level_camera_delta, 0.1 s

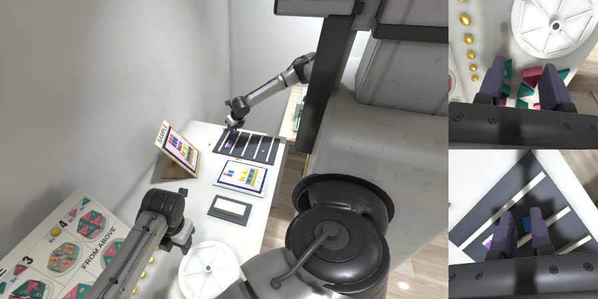R 18 701 953, -23 93 29, 78 0 63, 20. L -147 579 271, 0 100 0, 94 0 -34, 44. Base. Camera 763, -2 67 74, 100 4 0

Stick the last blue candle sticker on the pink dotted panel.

R500502500500500500500 L500500500 B500500500
